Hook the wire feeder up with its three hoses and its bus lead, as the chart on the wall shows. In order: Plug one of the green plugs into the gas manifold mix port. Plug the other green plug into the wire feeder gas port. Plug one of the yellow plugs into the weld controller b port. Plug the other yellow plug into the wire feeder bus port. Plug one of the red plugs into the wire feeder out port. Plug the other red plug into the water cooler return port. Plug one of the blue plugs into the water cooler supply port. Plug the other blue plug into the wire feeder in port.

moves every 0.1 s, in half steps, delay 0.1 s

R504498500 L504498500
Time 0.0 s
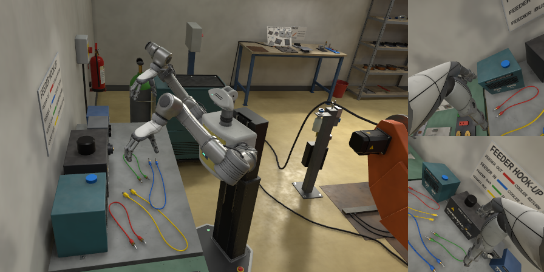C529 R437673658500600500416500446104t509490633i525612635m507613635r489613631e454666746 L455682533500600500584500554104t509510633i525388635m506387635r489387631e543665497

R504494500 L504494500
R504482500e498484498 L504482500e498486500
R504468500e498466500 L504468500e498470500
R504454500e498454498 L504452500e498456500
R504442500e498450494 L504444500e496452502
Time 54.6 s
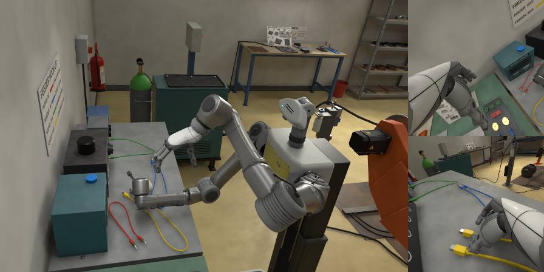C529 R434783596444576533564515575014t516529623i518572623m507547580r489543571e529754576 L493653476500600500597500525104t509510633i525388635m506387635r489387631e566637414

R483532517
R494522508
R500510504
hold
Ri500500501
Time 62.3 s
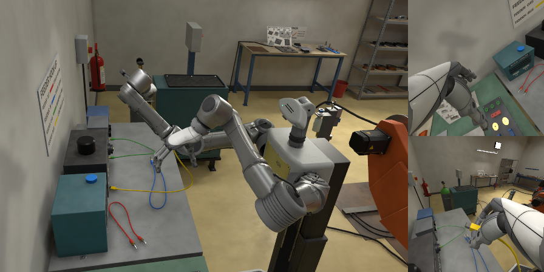C529 R440651597461585536553489584003t517537623i519564623m507549568r489547560e503676551 L493653476500600500597500525104t509510633i525388635m506387635r489387631e566636414

Rt501513495
Rt501513495
Rt501513495
Rt501513495
Rt500513495
Rt500513495
Rt500513495
Rt500513495
Rt500513495
Rt500513495
Rt500513495
Rt500513495
Rt500513495
Rt500513495
Rt500513495
Rt500513495
Rt500513495
Rt500513495
Rt500513495
Rt500513495
Rt500513495
Rt500513495 B500499500
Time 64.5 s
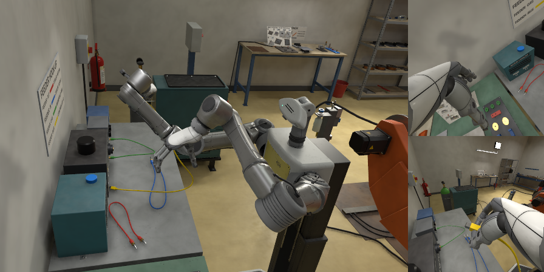C529 R440651597461585536553489584003t517537623i519564623m507549568r489547560e503676551 L493653476500600500597500525104t509510633i525388635m506387635r489387631e566636414

Rt500513495 B500494500
Rt500513495 B500485500
Rt500513495 B500475500
Rt500513495 B500466500
Rt500513495 B500458500
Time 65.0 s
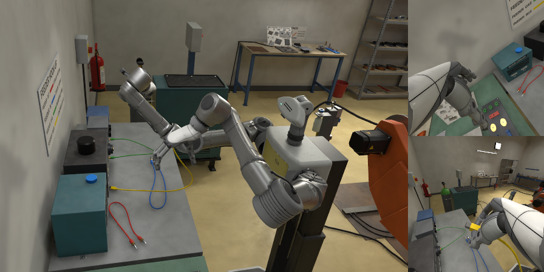C529 R439651603461585536553489584003t517537623i519564623m507549568r489547560e502676557 L491653482500600500597500525104t509510633i525388635m506387635r489387631e564636420

Rt500513495 B500450500
Rt500513495 B500443500
Rt500513495 B499437500
Rt500513495 B499433500
Rt500513495 B500429499
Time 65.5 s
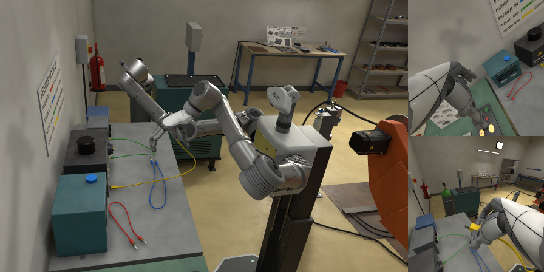C529 R431651634461585536553489584003t517537623i519564623m507549568r489547560e494676589 L484653513500600500597500525104t509510633i525388635m506387635r489387631e556636452

Rt500513495 B500427499
Rt500513495 B499426499
Rt500513495 B499426500
Rt500513495 B500427500
Rt500513495 B500430500
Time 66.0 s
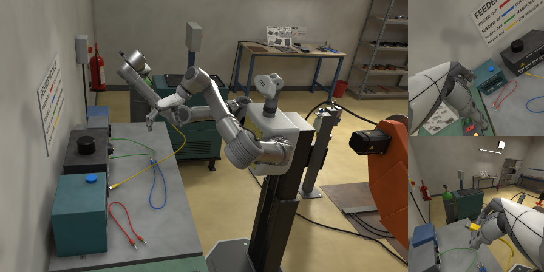C529 R423651668461585536553489584003t517537623i519564623m507549568r489547560e487676619 L475653547500600500597500525104t509510633i525388635m506387635r489387631e549636481

Rt500513495 B500434499
Rt500513495 B500439499
Rt500513495 B500445500
Rt500513495 B499453500
Rt500513495 B500460500
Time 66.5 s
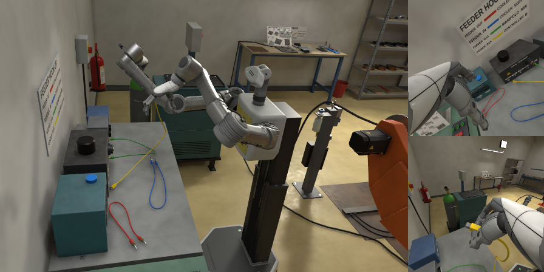C529 R414652701461585536554489584003t517537623i519564623m507549568r489547560e477676655 L467653580500600500597500525104t509510633i525388635m506387635r489387631e540636518

Rt500513495 B500469500
Rt499513495 B500478500
Rt499513495 B500488500
Rt499513495
Rt499513495
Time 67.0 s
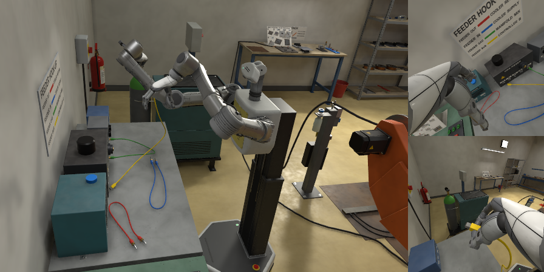C529 R412651711461585536554489584003t517537623i519564623m507549568r489547560e475676665 L464653590500600500597500525104t509510633i525388635m506387635r489387631e537636527

Rt499513495
Rt499513495
Rt499513495
Rt499513495
Rt499513495
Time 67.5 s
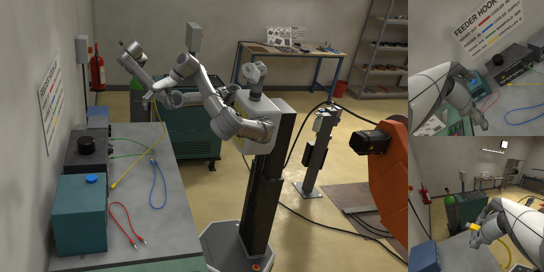C529 R412651710461585536554489584003t517537623i519564623m507549568r489547560e475676665 L464653589500600500597500525104t509510633i525388635m506387635r489387631e537636527

Rt499513495
Rt499513495
Rt499513495
Rt499513495
Rt499513495
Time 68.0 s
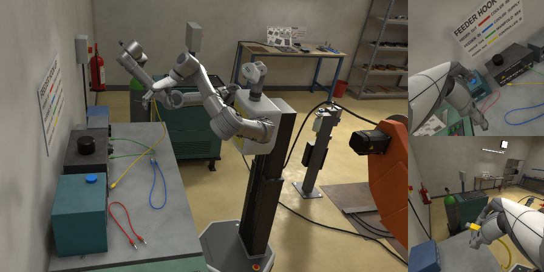C529 R412651710461585536554489584003t517537623i519564623m507549568r489547560e475676665 L464653589500600500597500525104t509510633i525388635m506387635r489387631e537636527

Rt499513495
Rt499513495
Rt499513495
Rt499513495
Rt499513495
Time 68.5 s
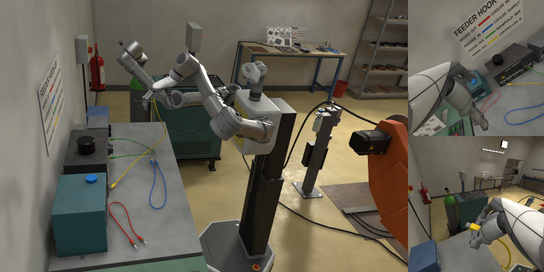C529 R412651710461585536554489584003t517537623i519564623m507549568r489547560e475676665 L464653589500600500597500525104t509510633i525388635m506387635r489387631e537636527

Rt499513495
Rt499513495
Rt499513495
Rt499513495
Rt499513495
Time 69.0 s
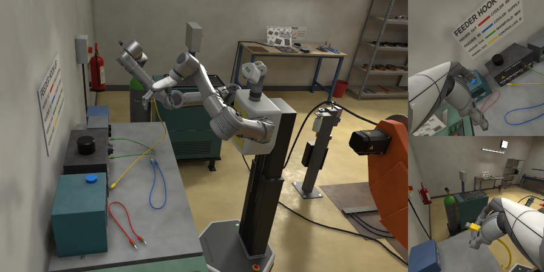C529 R412651710461585536554489584003t517537623i519564623m507549568r489547560e475676665 L464653589500600500597500525104t509510633i525388635m506387635r489387631e537636527

Rt499513495
Rt499513495
Rt499513495
Rt499513495
Rt499513495
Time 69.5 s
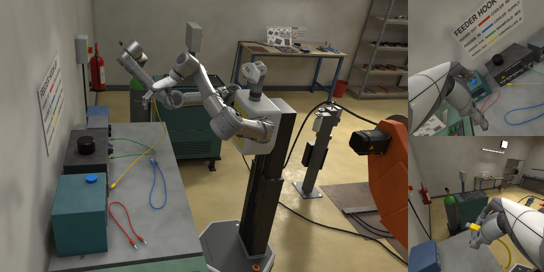C529 R412651710461585536554489584003t517537623i519564623m507549568r489547560e475676665 L464653589500600500597500525104t509510633i525388635m506387635r489387631e537636527

Rt499513495
Rt499513495
Rt499513495
Rt499513495
Rt499513495
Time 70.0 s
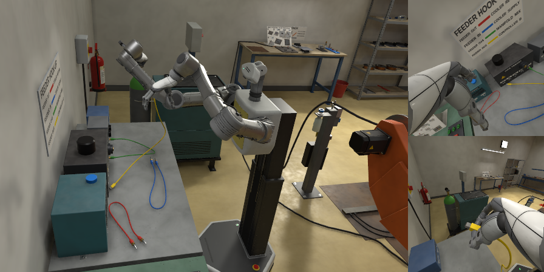C529 R412651710461585536554489584003t517537623i519564623m507549568r489547560e475676665 L464653589500600500597500525104t509510633i525388635m506387635r489387631e537636527

Rt499513495
Rt499513495
Rt499513495
Rt499513495
Rt499513495
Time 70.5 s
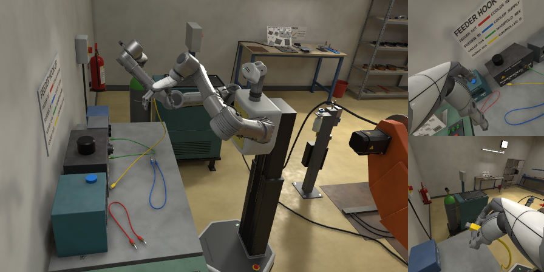C529 R412651710461585536554489584003t517537623i519564623m507549568r489547560e475676665 L464653589500600500597500525104t509510633i525388635m506387635r489387631e537636527

Rt499513495
Rt499513495
Rt498513495
Rt498513495
Rt498513495
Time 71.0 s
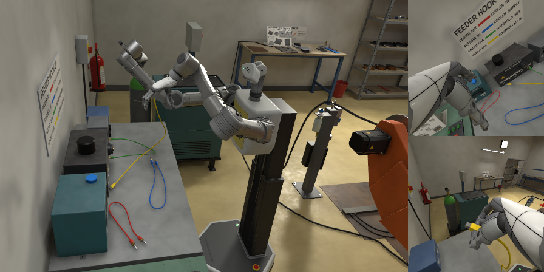C529 R412651710461585536554489584003t517537623i519564623m507549568r489547560e475676665 L464653589500600500597500525104t509510633i525388635m506387635r489387631e537636527

Rt498513495
Rt498513495
Rt498513495
Rt498513495
Rt498513495
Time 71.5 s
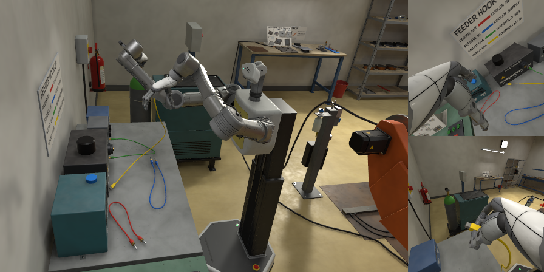C529 R412651710461585536554489584003t517537623i519564623m507549568r489547560e475676665 L464653589500600500597500525104t509510633i525388635m506387635r489387631e537636527

Rt498513495
Rt498513495
Rt498513495
Rt498513495
Rt498513495
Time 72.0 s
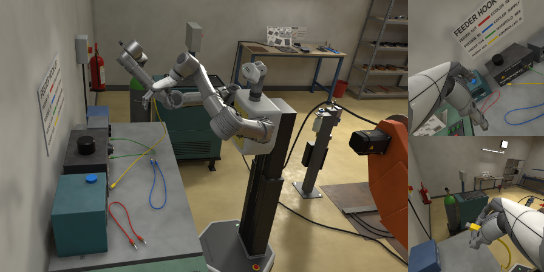C529 R412651710461585536554489584003t517537623i519564623m507549568r489547560e475676665 L464653589500600500597500525104t509510633i525388635m506387635r489387631e537636527

Rt498513495
Rt498513495
Rt498513495
Rt498513495
Rt498513495
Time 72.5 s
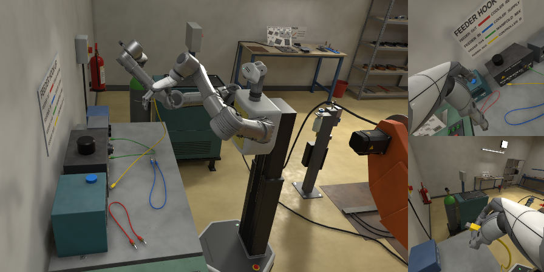C529 R412651710461585536554489584003t517537623i519564623m507549568r489547560e475676665 L464653589500600500597500525104t509510633i525388635m506387635r489387631e537636527

Rt498513495
Rt498513495
Rt498513495
Rt498513495
Rt498513495
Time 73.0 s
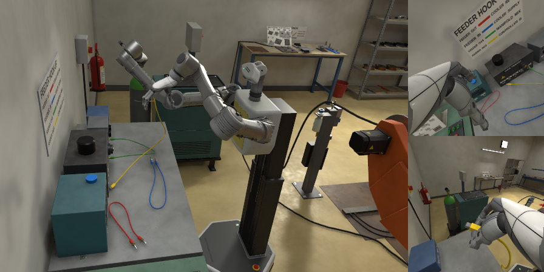C529 R412651710461585536554489584003t517537623i519564623m507549568r489547560e475676665 L464653589500600500597500525104t509510633i525388635m506387635r489387631e537636527

Rt498513495
Rt498513495
Rt498513495
Rt498513495
Rt498513495
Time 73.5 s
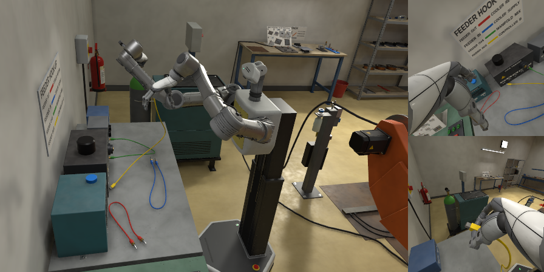C529 R412651710461585536554489584003t517537623i519564623m507549568r489547560e475676665 L464653589500600500597500525104t509510633i525388635m506387635r489387631e537636527

Rt498513495
Rt498513495
Rt498513495
Rt498513495
Rt498513495
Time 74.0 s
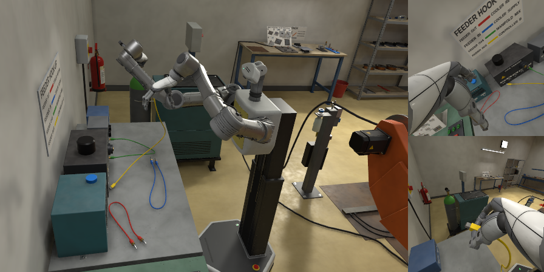C529 R412651710461585536554489584003t517537623i519564623m507549568r489547560e475676665 L464653589500600500597500525104t509510633i525388635m506387635r489387631e537636527

Rt498513495
Rt498513495
Rt498513495
Rt498513495
Rt498513495
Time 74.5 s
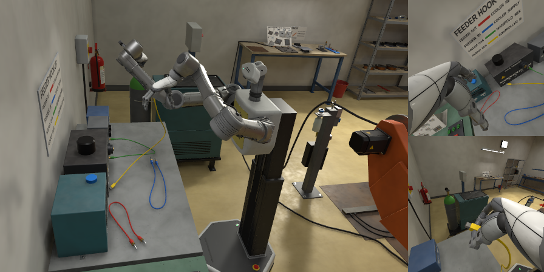C529 R412651710461585536554489584003t517537623i519564623m507549568r489547560e475676665 L464653589500600500597500525104t509510633i525388635m506387635r489387631e537636527

Rt498513495
Rt498513495
Rt498513495
Rt498513495
Rt497513495
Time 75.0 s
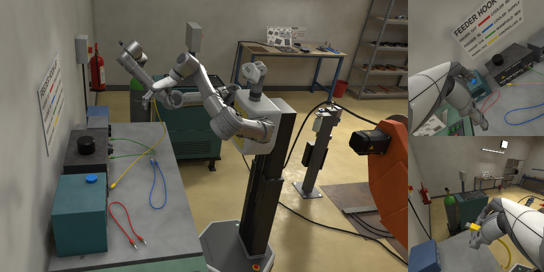C529 R412651710461585536554489584003t517537623i519564623m507549568r489547560e475676665 L464653589500600500597500525104t509510633i525388635m506387635r489387631e537636527

Rt497513495
Rt497513495
Rt497513494
Rt497513494
Rt497513495
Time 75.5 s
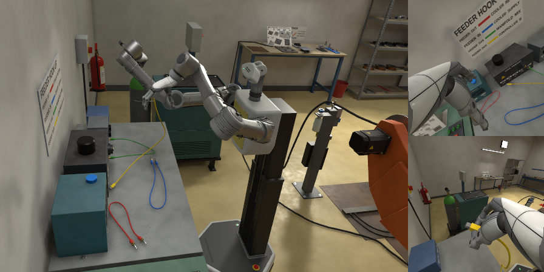C529 R412651710461585536554489584003t517537622i519564623m507549568r489547560e475676665 L464653589500600500597500525104t509510633i525388635m506387635r489387631e537636527

Rt497513495
Rt497513495
Rt497513495
Rt497513495
Rt497513495
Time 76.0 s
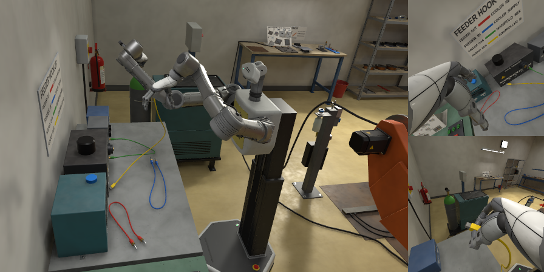C529 R412651710461585536554489584003t517537622i519564623m507549568r489547560e475676665 L464653589500600500597500525104t509510633i525388635m506387635r489387631e537636527

Rt497513495
Rt497513495
Rt497513495
Rt497513495 B502498500
Rt497513495 B510491500
Rt497513495 B521480501
Rt497513495 B530472501
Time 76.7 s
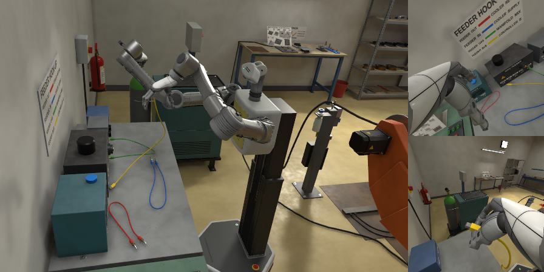C529 R411650711460584536554489584003t517537622i519564623m507549568r489547560e470676667 L463653589500600500597500525104t509510633i525388635m506387635r489387631e532636530

Rt497513495 B532470501
Rt497513495 B527475500
Rt497513495 B516485500
Rt497513495
Rt497513495
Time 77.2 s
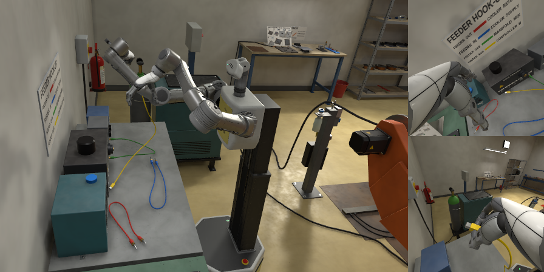C529 R391653721462585535553489584003t517537622i519564623m507549568r489547560e457676674 L444654600501600499597499525104t509510633i525388635m506387635r489387631e520636537

Rt497513495
Rt497513495
Rt497513495
Rt497513495
Rt497513495
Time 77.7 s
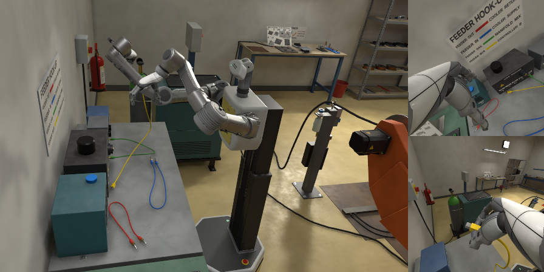C529 R394652719461585536553489584003t517537622i519564623m507549568r489547560e457676674 L447653598500600500597500525104t509510633i525388635m506387635r489387631e520637537

Rt497513495
Rt497513495
Rt497513495
Rt497513495
Rt497513495
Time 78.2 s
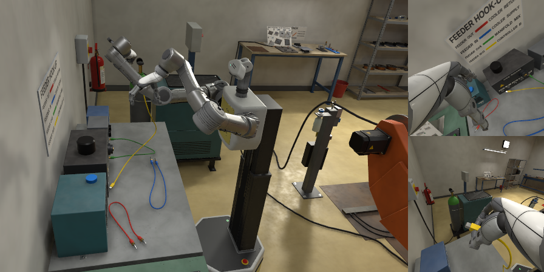C529 R395651719461585536553489584003t517537622i519564623m507549568r489547560e457676674 L448653598500600500597500525104t509510633i525388635m506387635r489387631e520636537

Rt497513495
Rt497513495i502488495
Rt497513495
Rt497513495
Rt497513496
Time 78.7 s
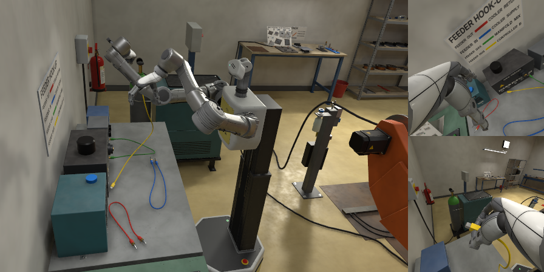C529 R395651719461585536553489584003t517537622i519564623m507549568r489547560e457676674 L447653598500600500597500525104t509510633i525388635m506387635r489387631e520636537

Rt497513496
Rt497513495
Rt497513495
Rt497513495
Rt496513495
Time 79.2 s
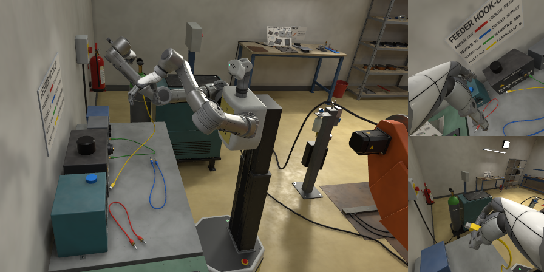C529 R395651719461585536553489584003t517537622i519564624m507549568r489547560e457676674 L447653598500600500597500525104t509510633i525388635m506387635r489387631e520636537

Rt496513495
Rt496513495
Rt496513495
Rt496513495
Rt496513495
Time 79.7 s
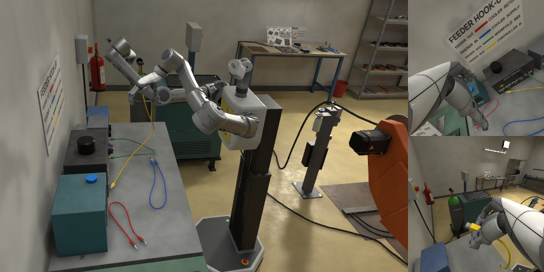C529 R395651719461585536553489584003t517537622i519564624m507549568r489547560e457676674 L447653598500600500597500525104t509510633i525388635m506387635r489387631e520636537

Rt496513495
Rt496513495
Rt496513495
Rt496513495
Rt496513495
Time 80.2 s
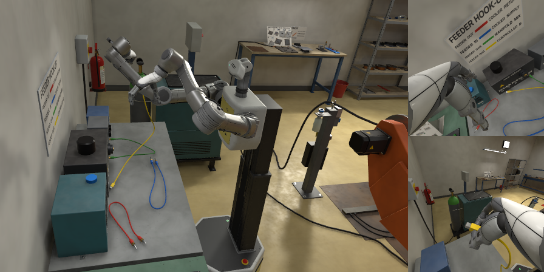C529 R395651719461585536553489584003t517537622i519564624m507549568r489547560e457676674 L447653598500600500597500525104t509510633i525388635m506387635r489387631e520636537

Rt496513495
Rt496513495
Rt496513495
Rt496513495
Rt496513495
R506500506t496513495
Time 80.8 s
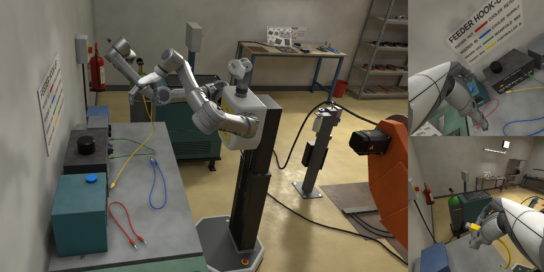C529 R395651719461585536553489584003t517537622i519564624m507549568r489547560e457676674 L447653598500600500597500525104t509510633i525388635m506387635r489387631e520636537

R517502509t496513495
R529504518498500498500t496513495
R548506529498498498500t496513495e507526488
R566510540498498496500t497515494i503486493e507538490
R585516547496498496500t497517493i503484491e500550504
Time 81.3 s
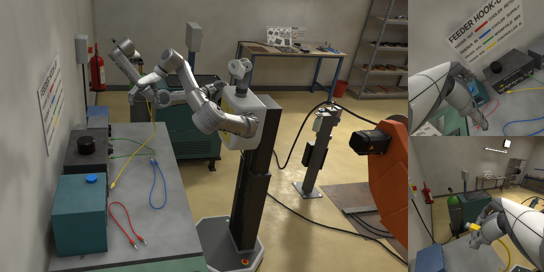C529 R401652723461585534552490585003t517537622i519564624m507549568r489547560e458680673 L447653598500600500597500525104t509510633i525388635m506387635r489387631e520636537

R595516555496498496500t497520492i503482490e495552516
R599518559496498494500t498522491i504480489
R599518559496498494500t498524489i502479487
R599520557496498494500t498525488i496480488
R595522557498498494500t499525488i502478487
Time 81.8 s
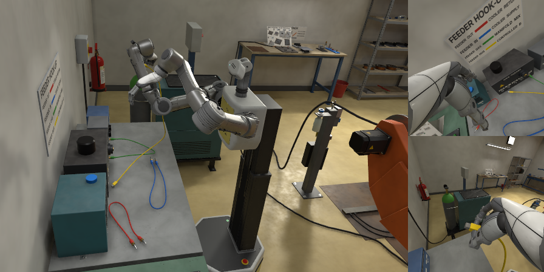C529 R425657737462588530549492587002t518538622i521563623m507549568r489547560e458692674 L447653598500600500597500525104t509510633i525388635m506387635r489387631e520636537

R583528556498498494500t499525489i503477487
R565540555498496494500t499525489
R537558552498494494500t499525489i505477486
R513574551498490494500t499525489i504477486
R491588549500488494500t499525489e510576528
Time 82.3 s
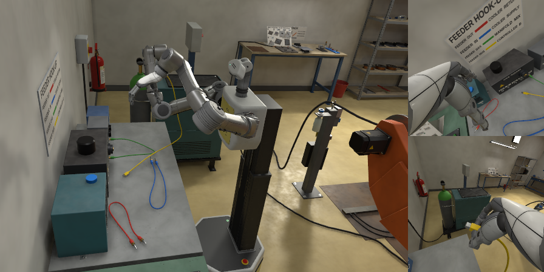C529 R441668750463589526544493589002t518538622i519563623m507549568r489547560e458700678 L447653598500600500597500525104t509510633i525388635m506387635r489387631e520636537

R478594545500486496500t499526489e514588533
R474598545500486496500t499525489e520592533
R474598545500486496500t499525489e524586533
R474600545500486496500t499525488e528584533
R474598543498486498500t499525488e532578528
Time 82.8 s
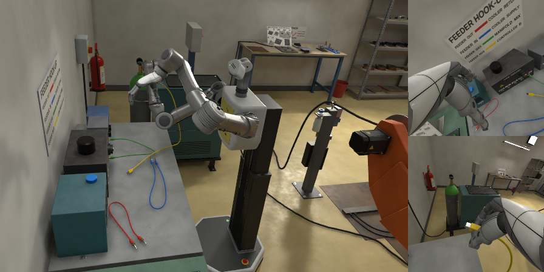C529 R435693761464591521533491594002t518538622i520563623m507549568r489547560e462720685 L447653598500600500597500525104t509510633i525388635m506387635r489387631e520637537

R472598544498486498500t499525489e536576532
R472598544500484498500t499525489e538572530
R470598544500484498500t499525489e540570532
R466596538500484498500t499525489e540564532
R458592530500484500500t499525489e537552524
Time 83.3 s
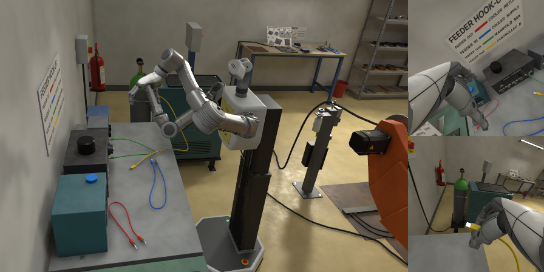C529 R426721772465592515518491598002t518538622i520563623m507549568r489547560e472742695 L447653598500600500597500525104t509510633i525388635m506387635r489387631e520636537

R447586521498484500500t499525489e531540514
R434580510500484500500t499525489
R426576502500484500500t499525489
R420574496500484502500t500525489
R416572495500482502500t500525489
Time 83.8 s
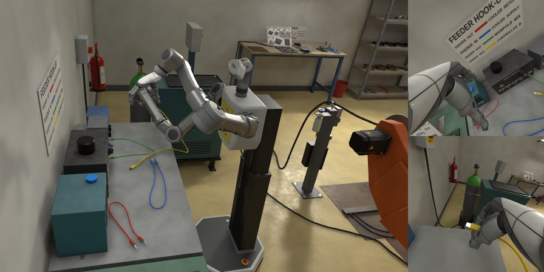C529 R411740775464593510506492600002t518538622i520563623m507549568r489547560e478749698 L447653598500600500597500525104t509510633i525388635m506387635r489387631e520637537

R413572493500482502500t500525489
R415570493500482504500t500525489
R416570495500484504500t500525489
R417570493500484502500t500525489
R417570493500484502500t500525489
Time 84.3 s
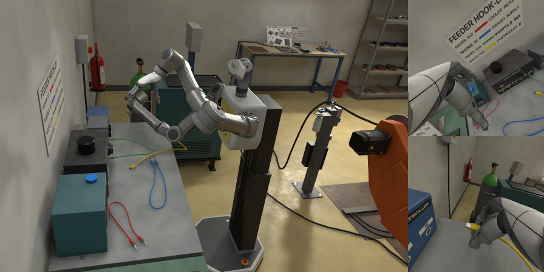C529 R389759773463593504491492599002t518538622i520563623m507549568r489547560e478751703 L447653598500600500597500525104t509510633i525388635m506387635r489387631e520637537

R421568492500484504500t500525489
R429564492500486504500t500525489
R439556491500490502500t500525489
R454542493t500525489
R466528492t500525489
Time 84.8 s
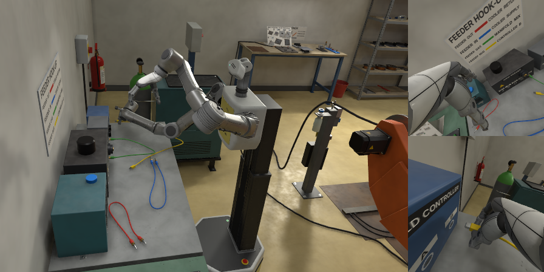C529 R370776771463593500481492598002t518538622i520563623m507549568r489547560e474748710 L447653599500600500597500525104t509510633i525388635m506387635r489387631e520636537

R480512493t500525489
R490504495t500525489
Rt500525489
R500498498500498502500t499519492i503482490m500500499r500500499
Rt498514495i502488494
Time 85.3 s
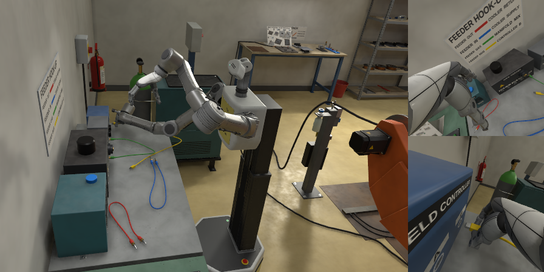C529 R366780770462592500480492598002t518538622i519563623m507549567r489547560e472746713 L447653598500600500597500525104t509510633i525388635m506387635r489387631e520636537

Rt497512496i502489495
Rt497512496
Rt498513496m500500501r500500501
Rt498513495
Rt498513495
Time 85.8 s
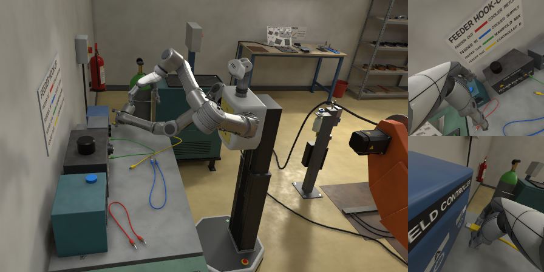C529 R366780770461592500480492598003t517537623i519563623m507549567r489547560e472746713 L447653598500600500597500525104t509510633i525388635m506387635r489387631e520636537

Rt498513495
Rt498513495
Rt498513495
Rt498513495
Rt498513495
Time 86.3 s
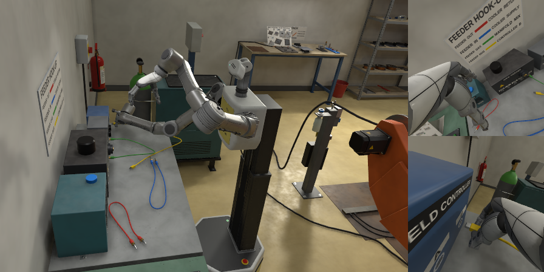C529 R366780770462592500480492598003t517537623i519564623m507549568r489547560e472746713 L447653598500600500597500525104t509510633i525388635m506387635r489387631e520636537

Rt497513495
R502496500t497513495
R498494498500498500500t497513495
R492492498500494500500t497513495
R490494497t497513495
R492496498t497513495
R494498496t497513495
